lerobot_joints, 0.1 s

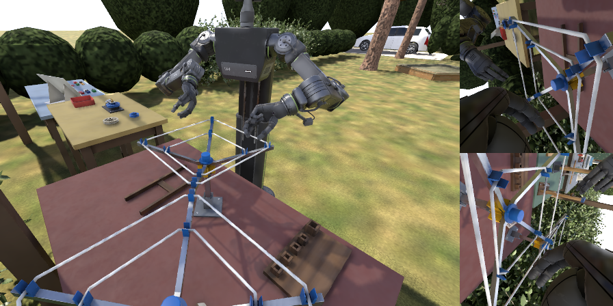R joints 48 25 -58 117 14 -73 -25, 555 -24 368, 78 -30 -55, 30 95 -10, 34, tips 13 16 105, 20 63 105, 5 63 105, -8 34 56, -18 33 49. L joints 31 53 -16 91 100 -65 -122, 586 296 369, 82 -20 -54, 30 95 10, 34, tips 12 -16 105, 20 -62 106, 6 -62 105, -8 -34 55, -18 -33 50. Torso joints 842. Base. Camera 1106 507 641, -75 -42 -52, -49 87 1
{"right_j1.pos": 48.0, "right_j2.pos": 25.4, "right_j3.pos": -58.0, "right_j4.pos": 117.0, "right_j5.pos": 13.7, "right_j6.pos": -73.2, "right_j7.pos": -25.0, "right_grip.pos": 42, "right_thumb_x.pos": 12.9, "right_thumb_y.pos": 16.3, "right_thumb_z.pos": 104.6, "right_index_x.pos": 20.4, "right_index_y.pos": 62.6, "right_index_z.pos": 105.1, "right_middle_x.pos": 5.5, "right_middle_y.pos": 62.7, "right_middle_z.pos": 105.0, "right_ring_x.pos": -8.2, "right_ring_y.pos": 33.9, "right_ring_z.pos": 55.6, "right_little_x.pos": -18.3, "right_little_y.pos": 32.6, "right_little_z.pos": 49.5, "left_j1.pos": 31.1, "left_j2.pos": 52.7, "left_j3.pos": -16.5, "left_j4.pos": 91.1, "left_j5.pos": 100.5, "left_j6.pos": -65.0, "left_j7.pos": -122.2, "left_grip.pos": 42, "left_thumb_x.pos": 12.3, "left_thumb_y.pos": -15.9, "left_thumb_z.pos": 104.7, "left_index_x.pos": 19.6, "left_index_y.pos": -62.2, "left_index_z.pos": 105.8, "left_middle_x.pos": 5.5, "left_middle_y.pos": -62.4, "left_middle_z.pos": 105.4, "left_ring_x.pos": -8.3, "left_ring_y.pos": -33.9, "left_ring_z.pos": 55.3, "left_little_x.pos": -18.4, "left_little_y.pos": -33.3, "left_little_z.pos": 49.8, "t1.pos": 841.9, "forward.pos": 0.0, "left.pos": 0.0, "turn_left.pos": 0.0}

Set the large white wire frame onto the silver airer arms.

{"right_j1.pos": 48.0, "right_j2.pos": 25.5, "right_j3.pos": -58.0, "right_j4.pos": 117.1, "right_j5.pos": 13.6, "right_j6.pos": -73.2, "right_j7.pos": -25.0, "right_grip.pos": 42, "right_thumb_x.pos": 13.1, "right_thumb_y.pos": 16.1, "right_thumb_z.pos": 104.6, "right_index_x.pos": 20.3, "right_index_y.pos": 62.7, "right_index_z.pos": 105.1, "right_middle_x.pos": 5.4, "right_middle_y.pos": 63.1, "right_middle_z.pos": 105.0, "right_ring_x.pos": -8.2, "right_ring_y.pos": 33.9, "right_ring_z.pos": 55.7, "right_little_x.pos": -18.1, "right_little_y.pos": 32.7, "right_little_z.pos": 49.3, "left_j1.pos": 27.9, "left_j2.pos": 53.3, "left_j3.pos": -16.2, "left_j4.pos": 97.0, "left_j5.pos": 100.6, "left_j6.pos": -63.8, "left_j7.pos": -120.4, "left_grip.pos": 40, "left_thumb_x.pos": 12.3, "left_thumb_y.pos": -16.9, "left_thumb_z.pos": 104.7, "left_index_x.pos": 19.6, "left_index_y.pos": -61.2, "left_index_z.pos": 105.8, "left_middle_x.pos": 5.5, "left_middle_y.pos": -61.4, "left_middle_z.pos": 105.4, "left_ring_x.pos": -8.4, "left_ring_y.pos": -34.2, "left_ring_z.pos": 54.7, "left_little_x.pos": -18.1, "left_little_y.pos": -33.1, "left_little_z.pos": 49.2, "t1.pos": 841.8, "forward.pos": 0.1, "left.pos": -0.2, "turn_left.pos": 0.0}
